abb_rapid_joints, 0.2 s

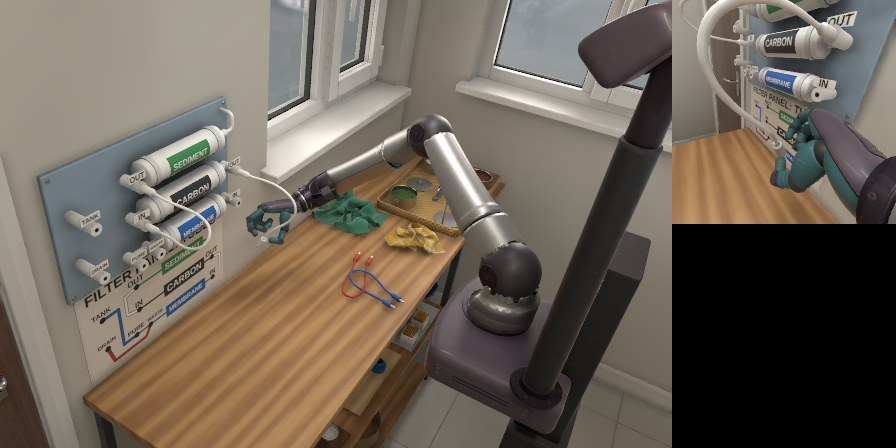R joints 34 68 21 69 -119 -62 86, 657 -5 238, -4 68 -74, 75 50 42, 17, tips 17 24 107, 17 69 108, 6 44 74, -10 41 66, -22 39 60. Torso joints 805. Camera -39 939 1108, 38 -73 -57, -85 -51 9
MoveAbsJ [33.8,68.1,21.4,69.0,-118.9,-62.4,85.5], vmax, fine, tool0;
g_MoveTo 17.5;
Set_thumb [17.1,24.2,106.7];
Set_index [17.2,69.4,107.8];
Set_middle [6.4,43.9,73.9];
Set_ring [-10.3,40.7,65.5];
Set_little [-21.8,39.0,59.8];
Set_torso [804.8];

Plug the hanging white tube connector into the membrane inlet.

MoveAbsJ [33.6,67.7,21.6,70.8,-118.1,-61.4,84.3], vmax, fine, tool0;
g_MoveTo 17.8;
Set_thumb [17.1,24.3,106.7];
Set_middle [6.4,43.9,74.1];
Set_ring [-10.3,40.9,65.2];
Set_little [-21.5,39.1,59.9];
